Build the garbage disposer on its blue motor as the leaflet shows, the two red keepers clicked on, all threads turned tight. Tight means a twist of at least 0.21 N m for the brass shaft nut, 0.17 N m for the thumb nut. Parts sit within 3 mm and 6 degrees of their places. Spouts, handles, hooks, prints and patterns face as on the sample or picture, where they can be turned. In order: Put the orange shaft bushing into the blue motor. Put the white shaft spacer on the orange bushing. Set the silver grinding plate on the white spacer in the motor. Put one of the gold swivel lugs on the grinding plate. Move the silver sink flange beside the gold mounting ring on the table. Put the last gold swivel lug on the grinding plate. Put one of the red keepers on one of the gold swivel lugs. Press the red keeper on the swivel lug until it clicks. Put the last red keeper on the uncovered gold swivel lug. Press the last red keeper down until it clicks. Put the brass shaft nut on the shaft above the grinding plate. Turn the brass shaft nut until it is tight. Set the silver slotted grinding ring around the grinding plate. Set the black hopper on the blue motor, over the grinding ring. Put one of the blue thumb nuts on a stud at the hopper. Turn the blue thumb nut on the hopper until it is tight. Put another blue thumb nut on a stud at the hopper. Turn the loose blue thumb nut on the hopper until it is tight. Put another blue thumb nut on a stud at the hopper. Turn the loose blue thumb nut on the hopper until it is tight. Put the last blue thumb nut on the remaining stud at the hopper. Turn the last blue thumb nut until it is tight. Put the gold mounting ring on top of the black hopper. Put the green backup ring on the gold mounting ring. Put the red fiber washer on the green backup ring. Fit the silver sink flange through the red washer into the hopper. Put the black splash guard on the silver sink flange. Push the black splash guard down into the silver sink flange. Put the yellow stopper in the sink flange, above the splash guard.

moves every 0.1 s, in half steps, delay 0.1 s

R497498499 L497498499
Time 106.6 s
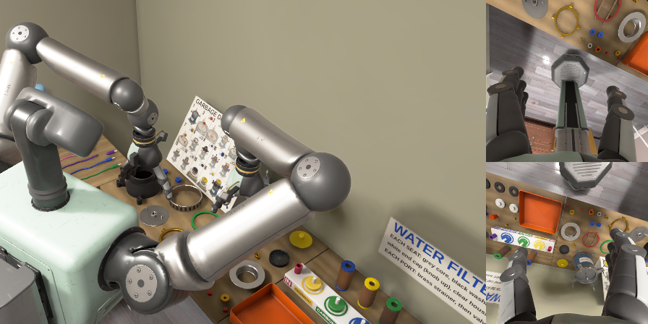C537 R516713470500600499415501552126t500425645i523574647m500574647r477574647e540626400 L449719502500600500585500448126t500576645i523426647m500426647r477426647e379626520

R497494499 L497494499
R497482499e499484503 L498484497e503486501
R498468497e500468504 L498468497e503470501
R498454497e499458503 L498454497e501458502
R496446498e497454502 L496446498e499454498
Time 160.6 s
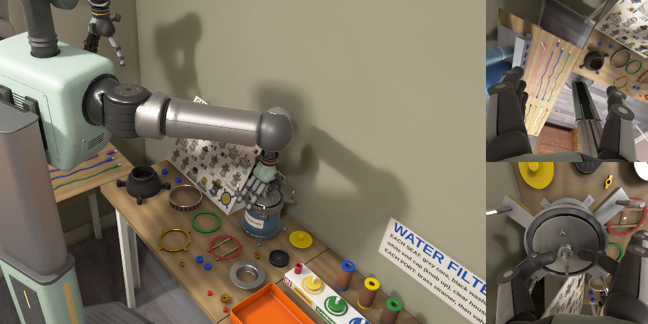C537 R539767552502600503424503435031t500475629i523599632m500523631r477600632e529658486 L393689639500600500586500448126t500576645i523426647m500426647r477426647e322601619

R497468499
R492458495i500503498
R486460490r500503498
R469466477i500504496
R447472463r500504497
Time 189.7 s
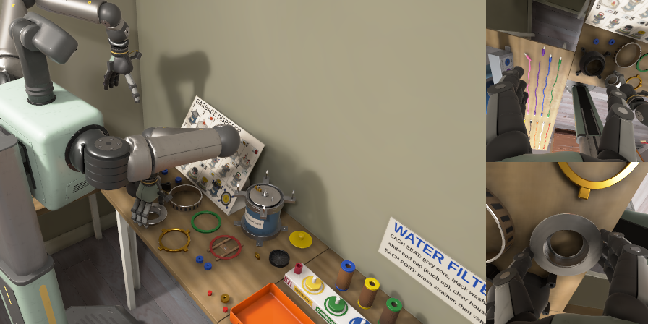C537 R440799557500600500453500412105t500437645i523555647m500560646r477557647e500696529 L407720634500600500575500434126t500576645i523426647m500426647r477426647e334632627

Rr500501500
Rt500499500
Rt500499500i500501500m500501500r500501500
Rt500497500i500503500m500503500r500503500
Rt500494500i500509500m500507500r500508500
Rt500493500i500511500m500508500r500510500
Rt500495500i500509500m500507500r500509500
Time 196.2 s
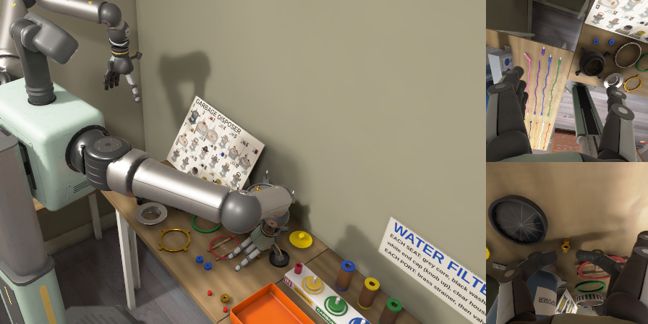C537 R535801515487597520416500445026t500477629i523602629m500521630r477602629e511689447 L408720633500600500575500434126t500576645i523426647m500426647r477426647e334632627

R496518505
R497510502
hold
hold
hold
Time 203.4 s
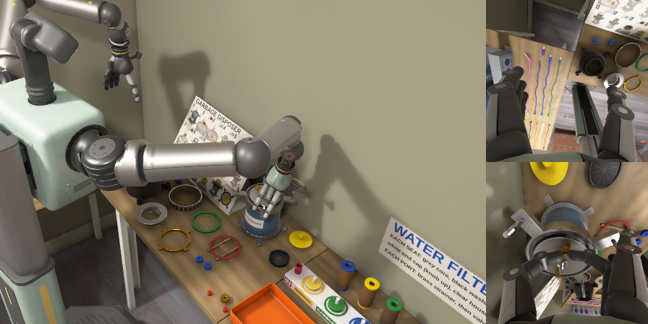C537 R545766546488599510449502414008t500485629i523587641m500510631r477578645e517672478 L407720633500600500575500434126t500576645i523426647m500426647r477426647e334632627

R497502499496490493500
R497506499498496497500
R496506498
hold
R497500499
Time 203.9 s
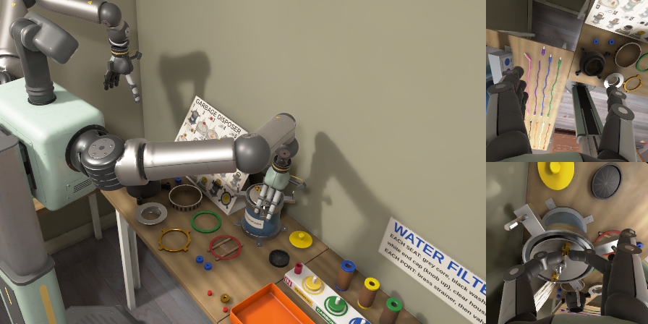C537 R545767545493600505457501410008t500485629i523587641m500510631r477578645e516671480 L407720633500600500575500434126t500576645i523426647m500426647r477426647e334632627

hold
R497500499
hold
hold
hold
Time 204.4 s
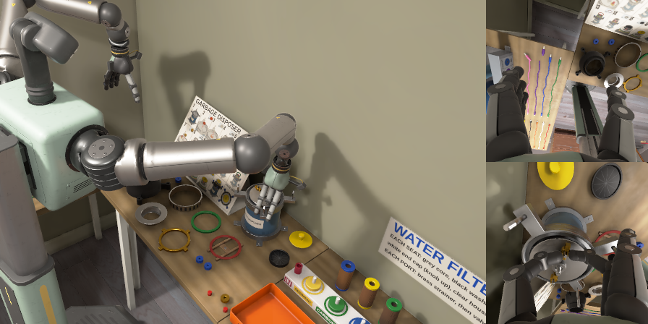C537 R545767545493600505457501410008t500485629i523587641m500510631r477578645e516671480 L407720633500600500575500434126t500576645i523426647m500426647r477426647e334632627

R497500499500504500500
R497500499500508500500
R497498499500508500500
hold
hold
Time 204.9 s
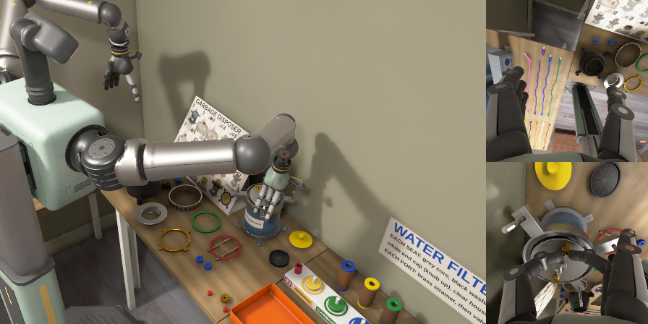C537 R545767545493600505453501412008t500485629i523587641m500510631r477578645e516671480 L407720633500600500575500434126t500576645i523426647m500426647r477426647e334632627

R497500499t500505497m500491495
Rt500502499i500501500m500497498
Rt500499500m500501500
hold
Rt500498500m500501500
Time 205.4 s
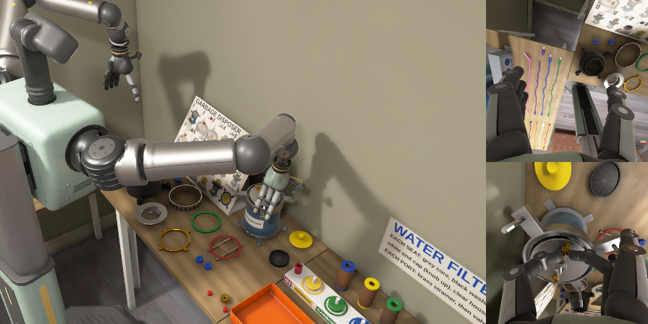C537 R545767545493600505453501412008t500484629i523587641m500510631r477578645e516671480 L407720633500600500575500434126t500576645i523426647m500426647r477426647e334632627

Rt500498500i500498501m500502500
Rt500496500m500504500
Rt500494500i500505497m500508500r500508496
Rt500496500m500506500r500514492
Rt500499500i500512492r500517489
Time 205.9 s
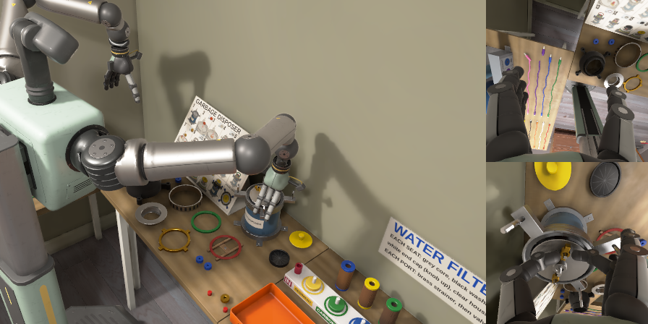C537 R545768545493600505453501412018t500480629i523589640m500516631r477581644e516671480 L407720633500600500575500434126t500576645i523426647m500426647r477426647e334632627

Ri500507495r500513491
Rr500511492
Rt500501500i500504497
Ri500505496r500505496
Rr500504497
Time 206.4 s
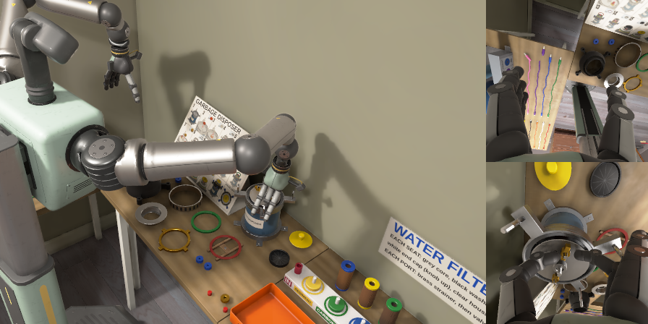C537 R545768546493600505453501412020t500480629i523598634m500518631r477599632e516671480 L407720633500600500575500434126t500576645i523426647m500426647r477426647e334632627

Ri500504496
hold
R497494499
R497482499
R497466499
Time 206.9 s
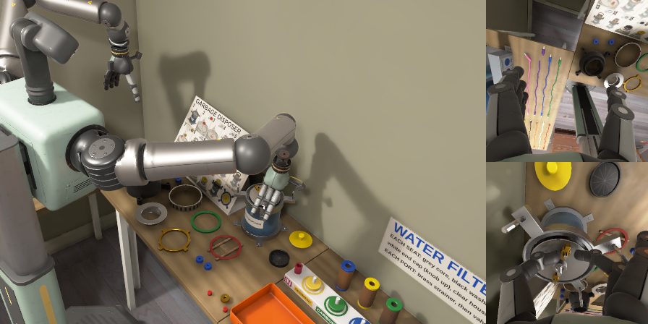C537 R545767546493600505453501412020t500480629i523602629m500518631r477603629e516671480 L407720633500600500575500434126t500576645i523426647m500426647r477426647e334632627

R497446499
R496432498e494466506
R497438499
R497456499
R497478499
